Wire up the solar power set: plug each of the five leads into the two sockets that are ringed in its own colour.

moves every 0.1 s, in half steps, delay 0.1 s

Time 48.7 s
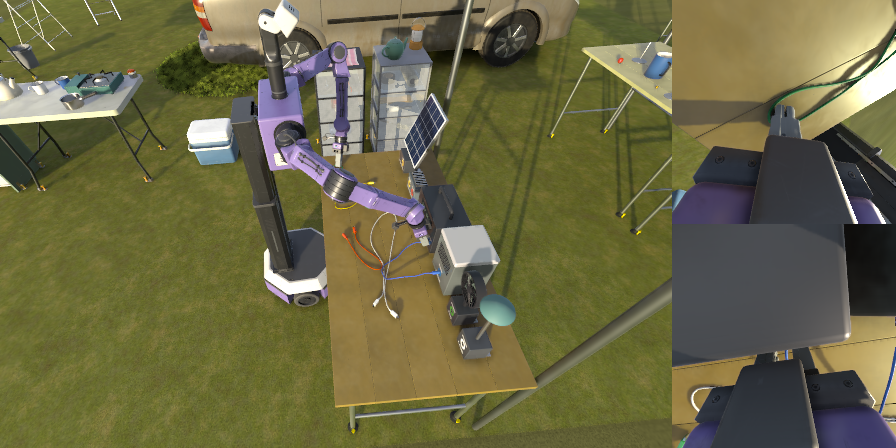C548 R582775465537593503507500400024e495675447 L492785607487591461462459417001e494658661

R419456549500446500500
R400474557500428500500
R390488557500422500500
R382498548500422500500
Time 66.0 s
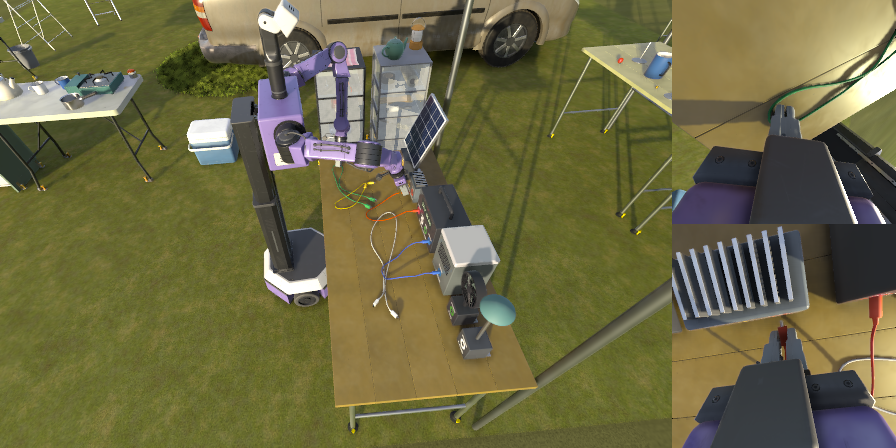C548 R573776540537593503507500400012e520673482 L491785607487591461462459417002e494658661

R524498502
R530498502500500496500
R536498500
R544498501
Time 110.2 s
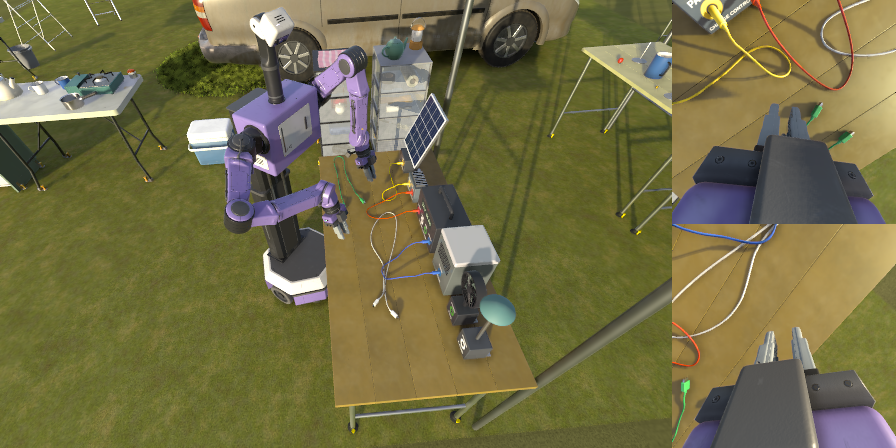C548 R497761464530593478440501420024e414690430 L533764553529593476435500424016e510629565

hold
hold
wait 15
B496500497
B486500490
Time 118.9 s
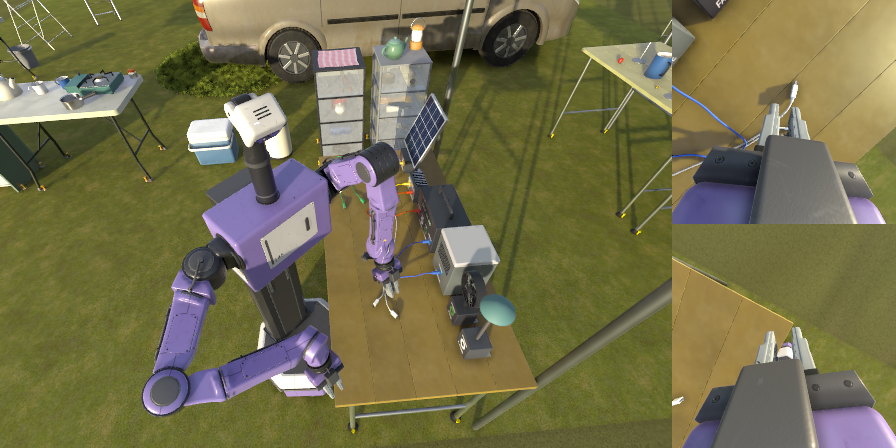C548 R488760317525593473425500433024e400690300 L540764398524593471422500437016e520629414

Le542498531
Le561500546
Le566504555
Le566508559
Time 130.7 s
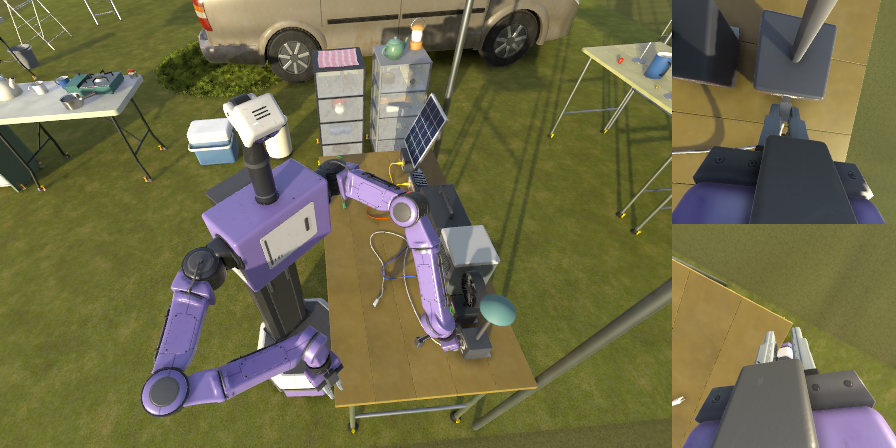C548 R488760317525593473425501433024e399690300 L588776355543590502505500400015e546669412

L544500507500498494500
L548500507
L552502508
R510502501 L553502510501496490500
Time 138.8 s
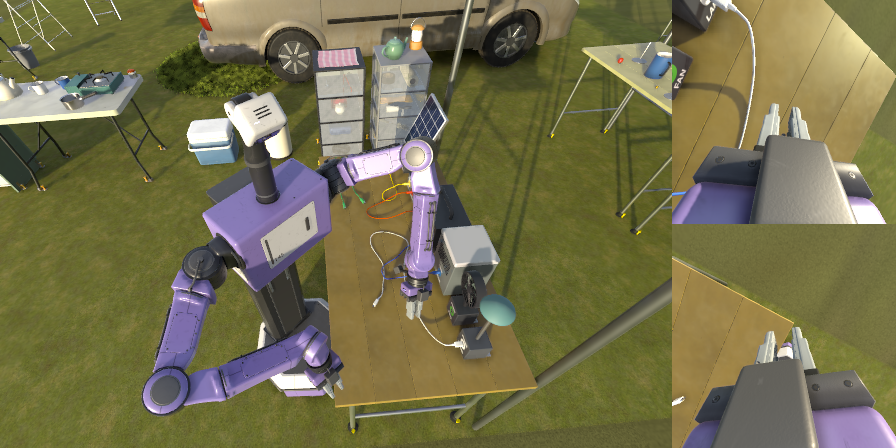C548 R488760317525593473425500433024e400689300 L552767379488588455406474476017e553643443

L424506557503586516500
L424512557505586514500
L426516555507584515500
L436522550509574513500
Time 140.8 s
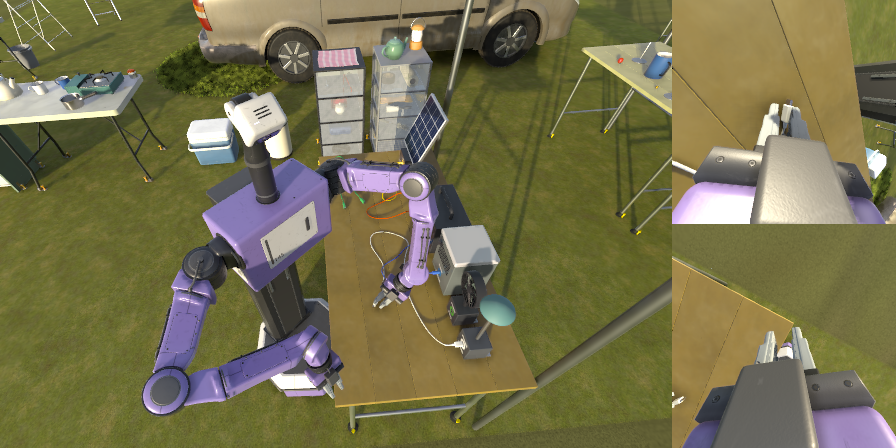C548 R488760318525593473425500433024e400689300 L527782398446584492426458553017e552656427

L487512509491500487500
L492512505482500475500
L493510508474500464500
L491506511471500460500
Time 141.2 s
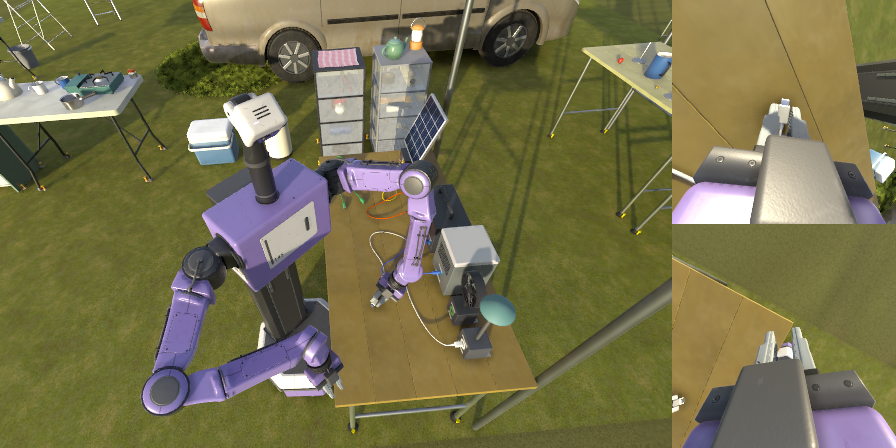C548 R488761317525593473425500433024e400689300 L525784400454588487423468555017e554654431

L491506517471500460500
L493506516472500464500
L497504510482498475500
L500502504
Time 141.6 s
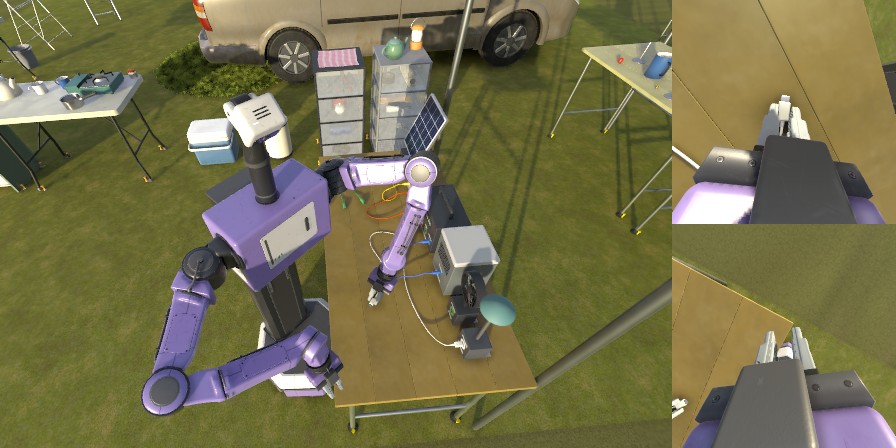C548 R488760317525593473425501433024e400689300 L523785402473592473419493558017e559656442

hold
L500498500500500498491
L500498500500500500491
L500500500500500500492
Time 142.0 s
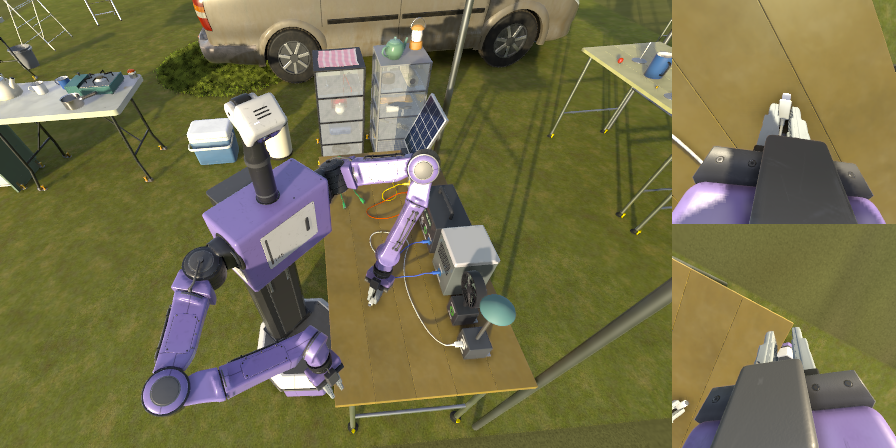C548 R488761317525593473425501433024e400689300 L523785403478593469418500558015e560658446

L500500500500500500492
L500500500500500500492
hold
hold
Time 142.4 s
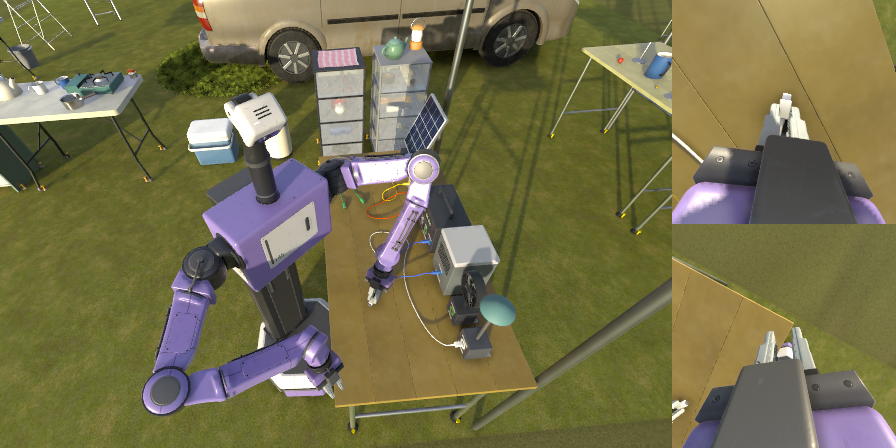C548 R488760317525593473425500433024e400689300 L523785403478593469418500558015e560658446

hold
L487482483
L471464462
L447452430
L436450411500498500500
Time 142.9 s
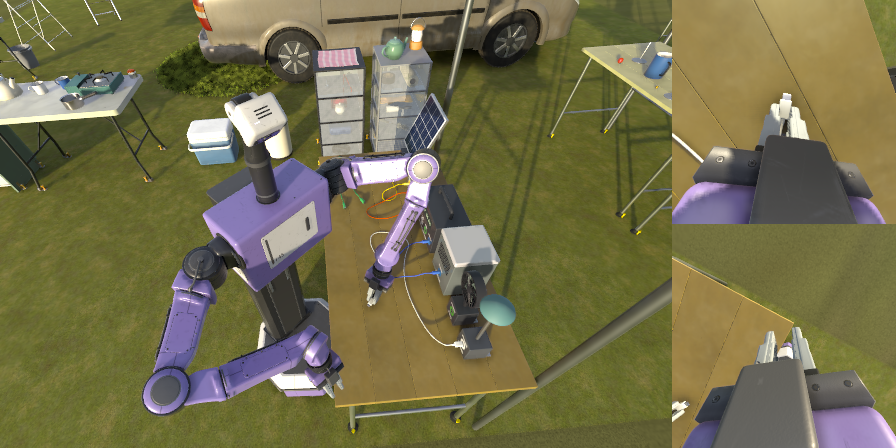C548 R488760318525593473425500433024e400689300 L522782401478593469418500558015e559656443

L450442416500482500500e456454439
L484432439500462500500
L539432487498444502500
L586438530498436502500
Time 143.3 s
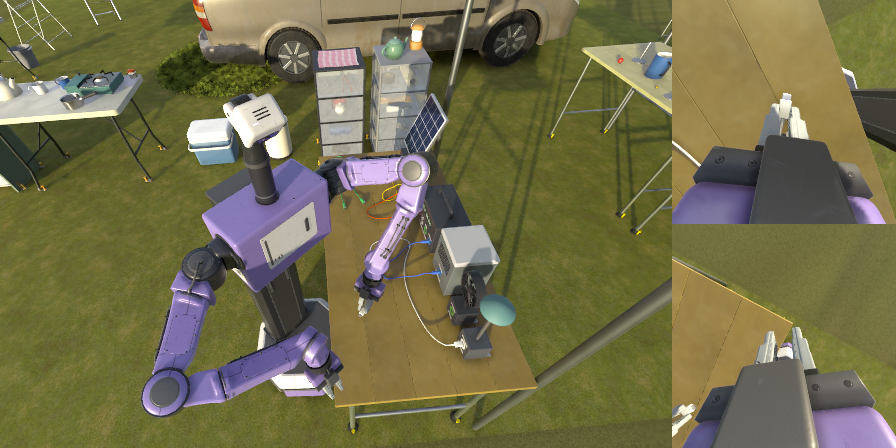C548 R488761317525593473425501433024e400689300 L514771386483593467411500546015e551644434

L618448558498434500500
L626454567500436500500
L623462575502438500500
L619466582502438500500e479462605
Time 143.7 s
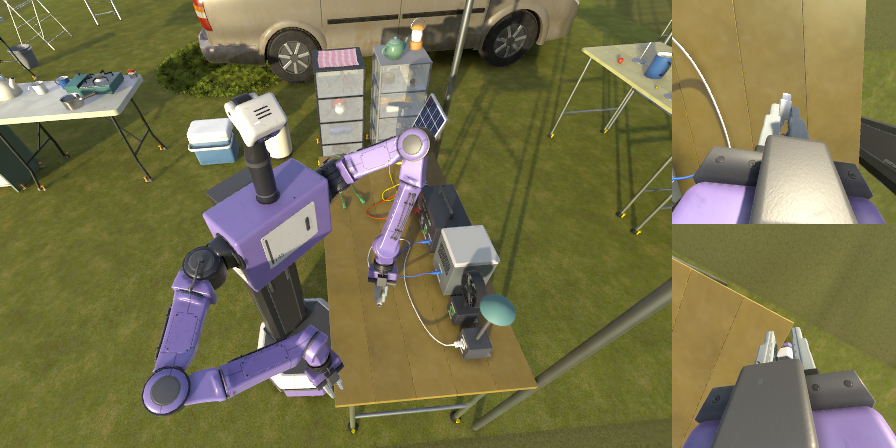C548 R488760318525593473425500433024e400689300 L530762394495592462401500514015e551638450

L610474598502440498500
L601482611502440498500
L590492624502440498500
L579498632500440500500
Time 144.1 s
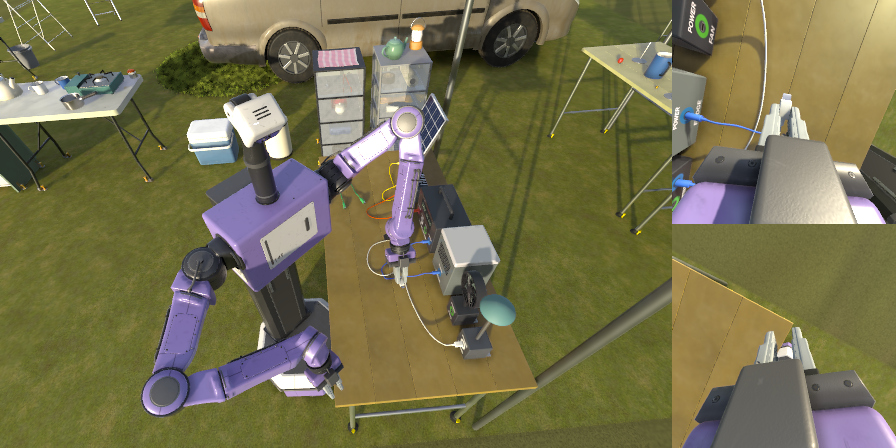C548 R488761317525593473425501433024e400689300 L550757409508593463403500477015e547632469

L567506637502440500500
L555512640502440500500e462500582
L547516641502442500500e467488542
L541516639502442498500e475482510
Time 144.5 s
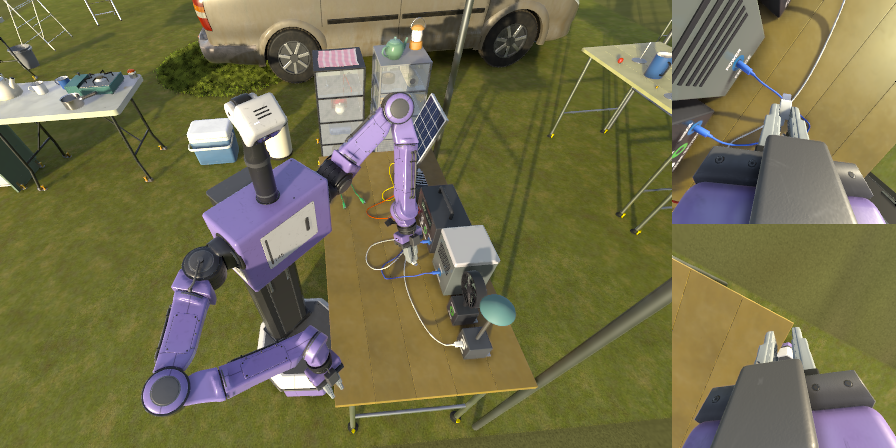C548 R488761318525593473425501433024e400689300 L563758435522592469420499441015e540631489

L534518643502442498500e484482495
L524522646502438500500e492490497
L512530651502434500500e500504506
L500536652502430500500e507514515
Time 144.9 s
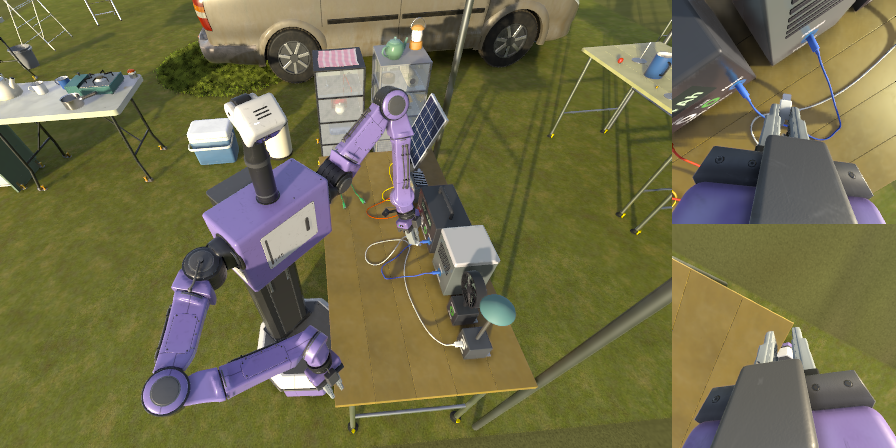C548 R488761317525593473425501433024e400689300 L568760456531592477441499419015e537629489

L494544650502428500500e519526509
L496550646502424500500e534536498
L512552621502432500500e547544485
L532548592504444500500e550544477
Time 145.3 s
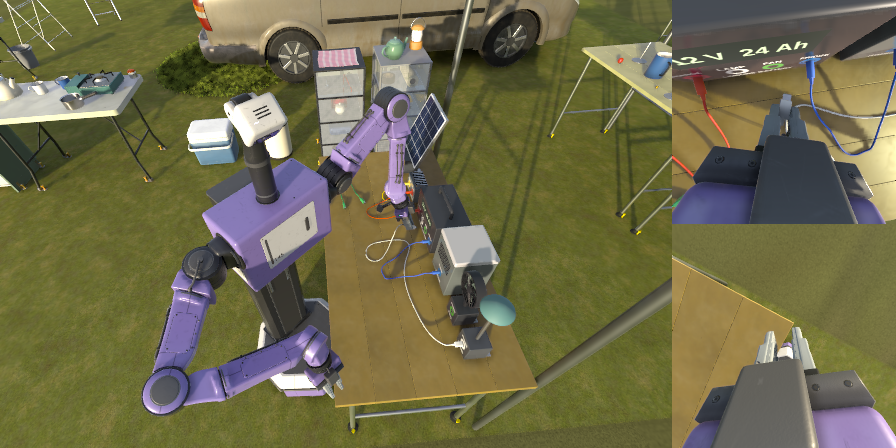C548 R488760318525593473425500433024e400689300 L568769484537593494486499401015e542635491

L540538557502466500500e542538477
L538526533
L525514516
hold
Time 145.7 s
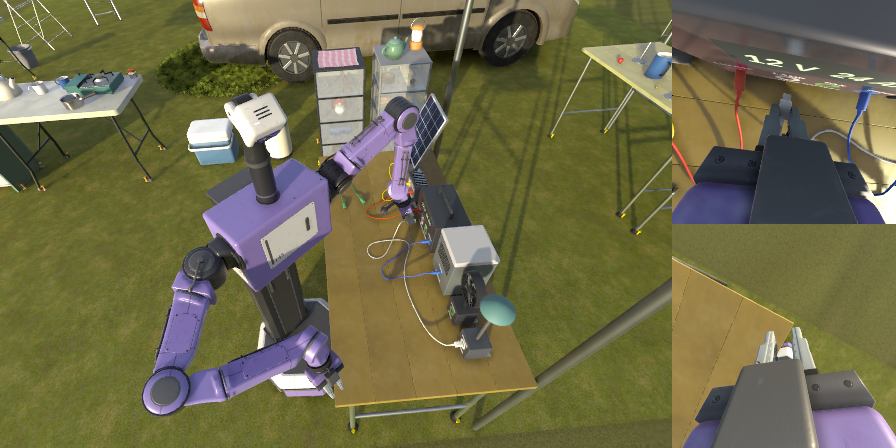C548 R488761317525593473425500433024e400689300 L573775494538593502506499400015e547640489

hold
hold
hold
L506498498502498498500
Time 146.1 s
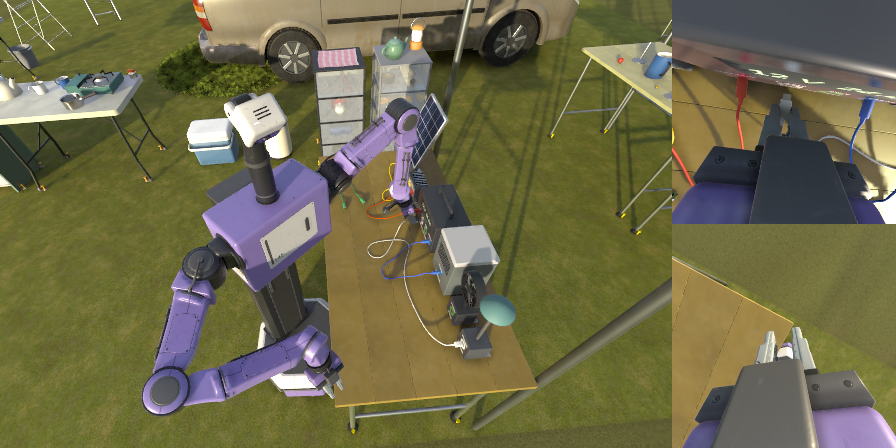C548 R488760317525593473425500433024e400689300 L575776495538593502506500400015e547641489

L510498499502498496500
L512498499
L512500501500500496500
L514500501
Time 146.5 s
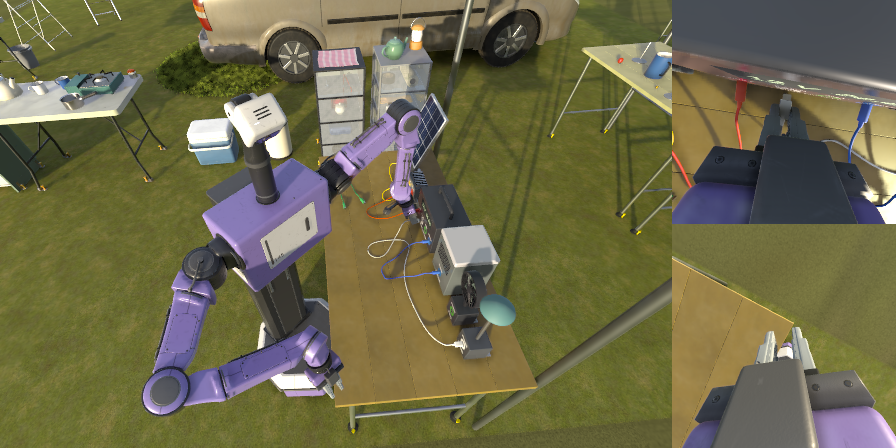C548 R488761317525593473425500433024e400689300 L577775494539592503507501400015e548641488

L516500503
hold
L508498501500500500500
hold
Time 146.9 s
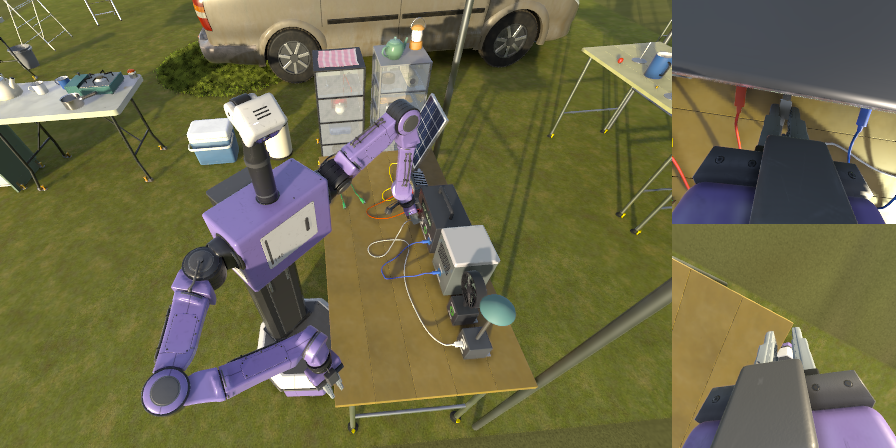C548 R488760317525593473425501433024e400689300 L578776495539592503507500400015e548642488

hold
hold
L518498501
L526498502500500496500
L536500504500500494500
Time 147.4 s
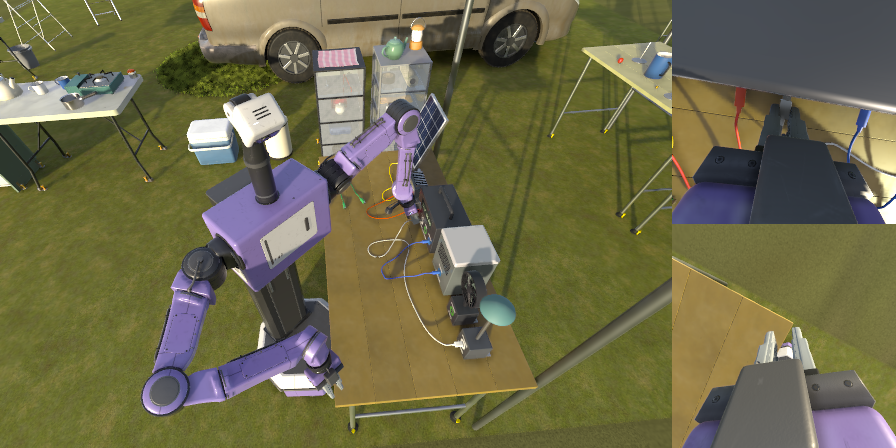C548 R488760317525593473425501433024e400689300 L578776495538592503507500400015e548642488

L542500505
L548500507501500490500
L550500507
L550500507
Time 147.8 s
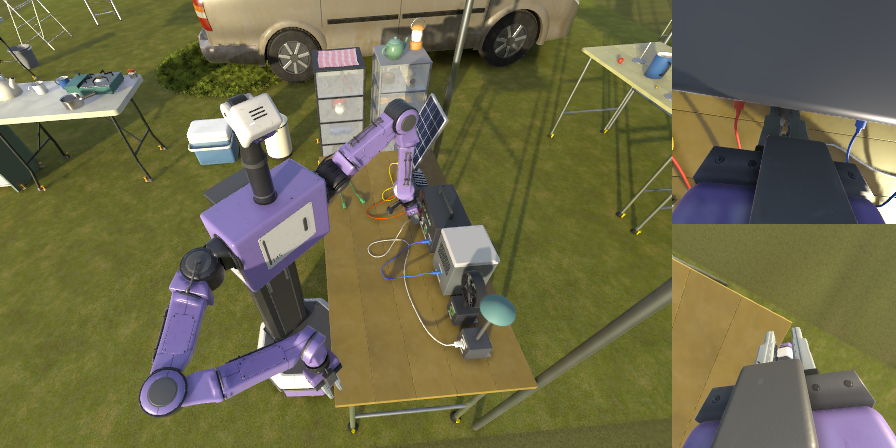C548 R487760317526593473426501433024e400689300 L579776495537593502507500400015e548642489

L548500507
L532500506
L518500503503498492500
L506500502
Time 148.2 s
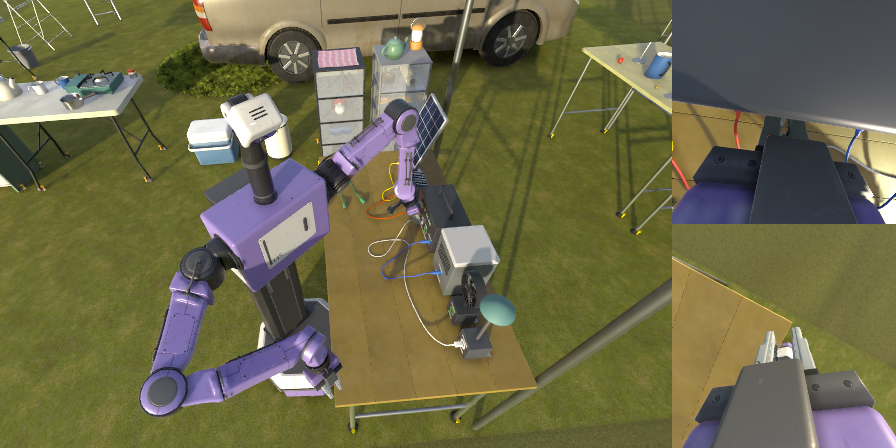C548 R488760317525593473425501433024e400689300 L580776495538592502507500400015e548642489

L496500502
L494500500500500496500
hold
hold
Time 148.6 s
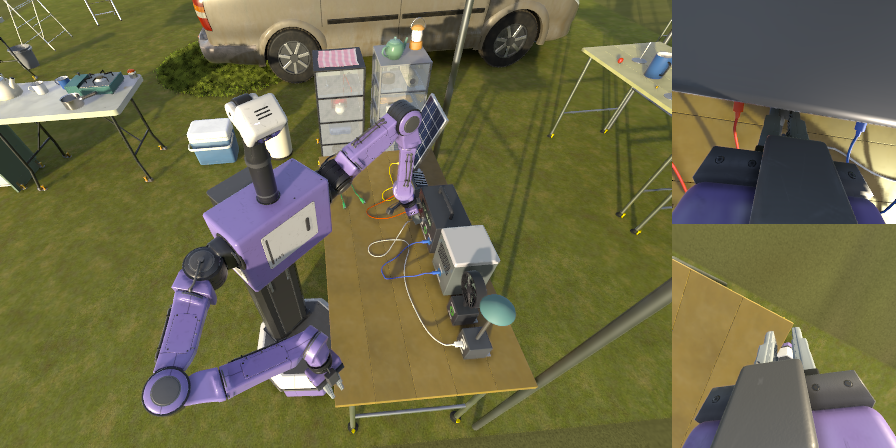C548 R488761317525593473425500433024e400689300 L580776495540591503507500400015e548642488

hold
L494498500500500502512
hold
hold
hold
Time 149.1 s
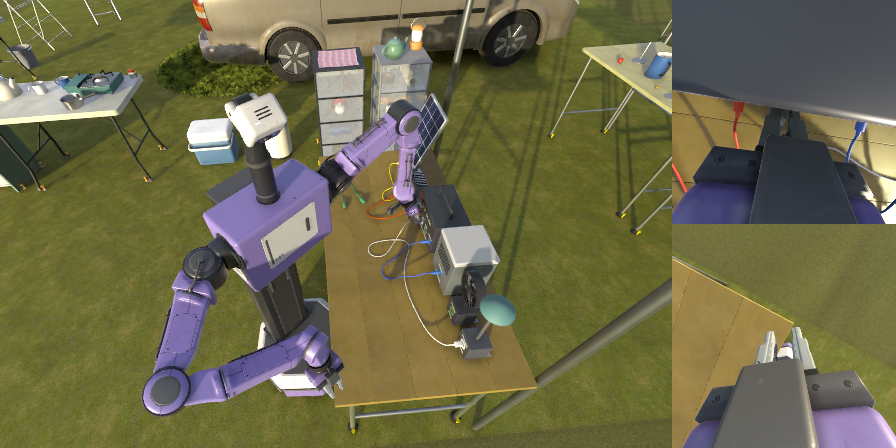C548 R488761317525593473425500433024e400689300 L580776495540591503507500400016e548642488

hold
hold
L494488502500502500500
L482464505502504500500e488466477
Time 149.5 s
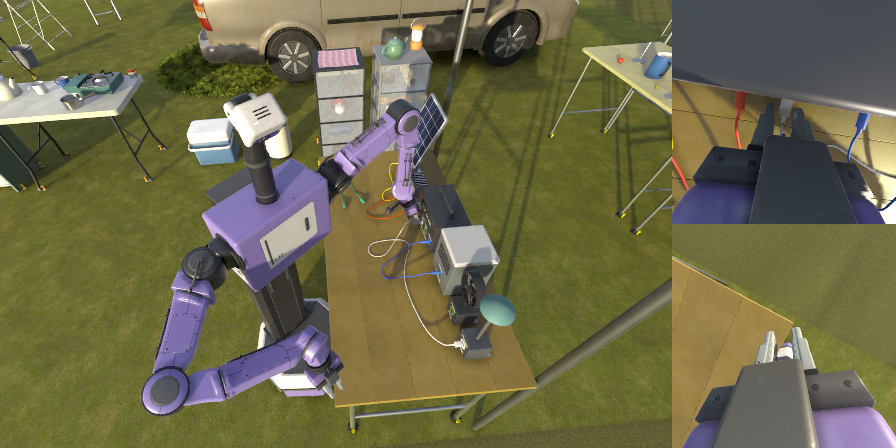C548 R488760318525593473425500433024e400689300 L579775495540592503507500400027e548641488

L456448521506516500500e484452465
L425448545514534501500e491460453
L401464565520552499490e502484466
L389482577524560498500e511510491
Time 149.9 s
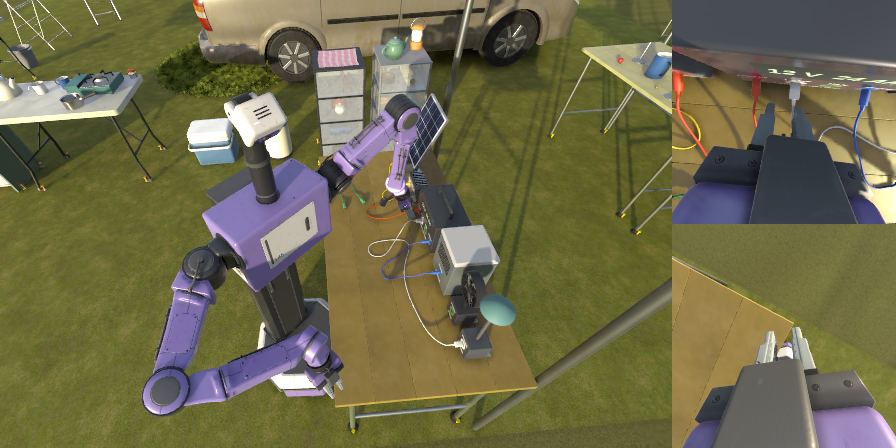C548 R488761317525593473425501433024e400689300 L568767501540591503490507401026e546635481

L386494580524564496500e513530521
L386502580524562494500e513544545
L386504580523562492500e510556563
L386504578521560489500e503568574
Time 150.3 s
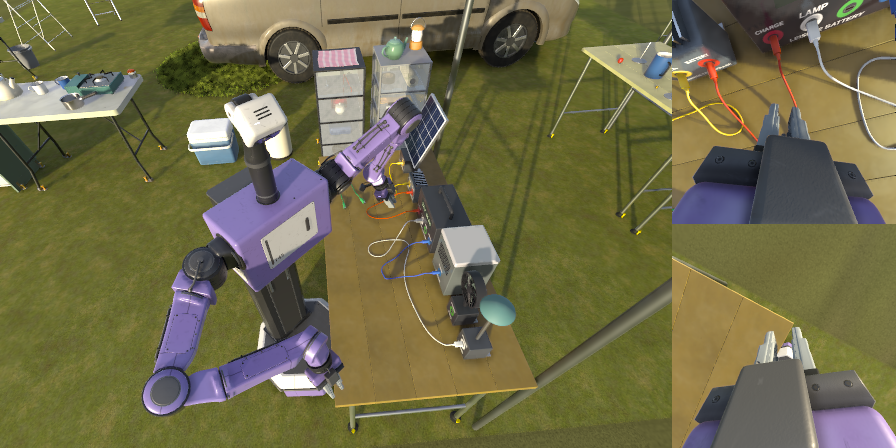C548 R488760318525593473425500433024e400689300 L551766513543590500459520411017e548639485

L386506580521560487500e496578584
L386510578519560487500e488590587
L397518571517556487500e484600581
L414526560515548487500e483604569
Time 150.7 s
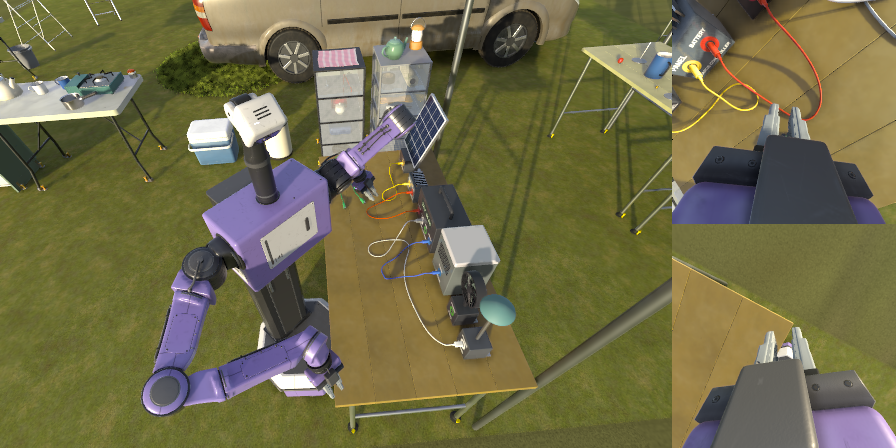C548 R488760317525593473425501433024e400689300 L531767527549587494432533434017e547652498

L435528546511536489500
L456524531509524491500
L475518518504516494500
hold
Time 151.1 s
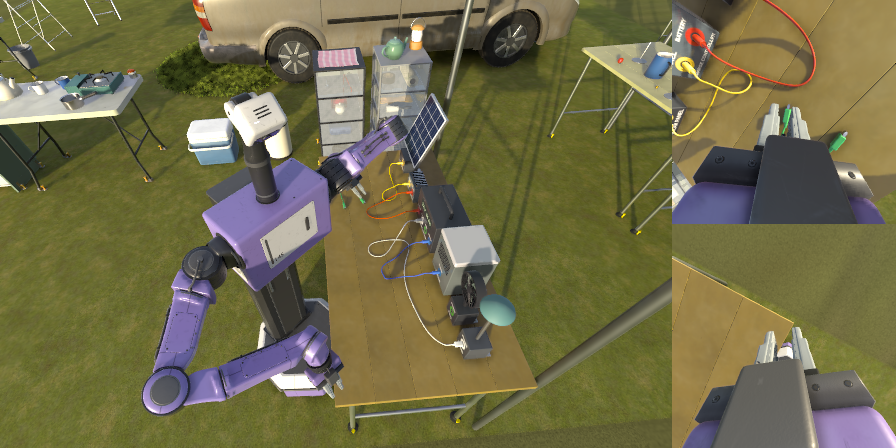C548 R488760318525593473425500433024e400689300 L519772535553584488422542453017e544669510

hold
hold
L494532506500500500500
L489560513500502500500
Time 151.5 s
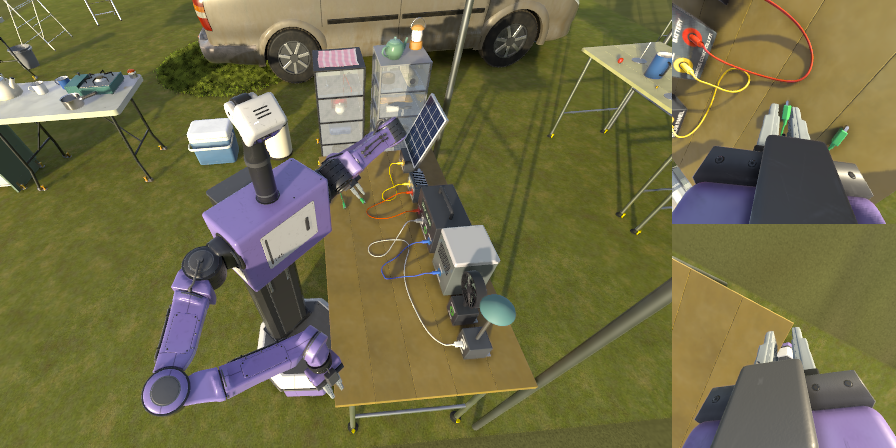C548 R488761317525593473425500433024e400689300 L519774535553584487422542455017e543671511

L489564513
L495544510
L504520506
L512508507
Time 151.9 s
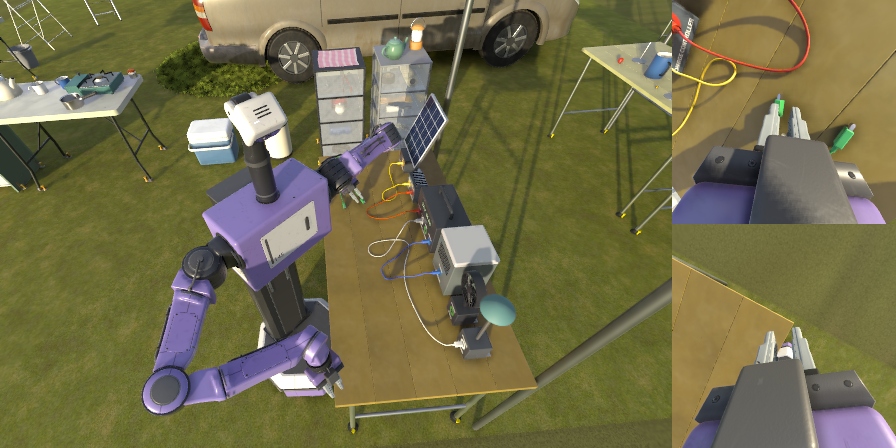C548 R488760318525593473425500433024e400689300 L518782537553584486421542455017e540678514

L516504507
L517506509500500502500
L515508509493500516500
L515512509484500529500
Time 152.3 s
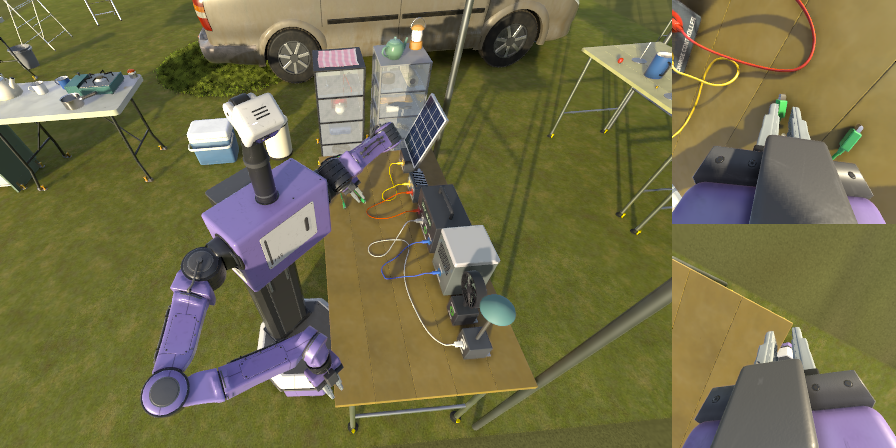C548 R488761317525593473425501433024e400689300 L519782539553584487421542455018e540677514

L513512509477500539500
L509512509475500542500
L509506515477500543500
L505504514479500541500
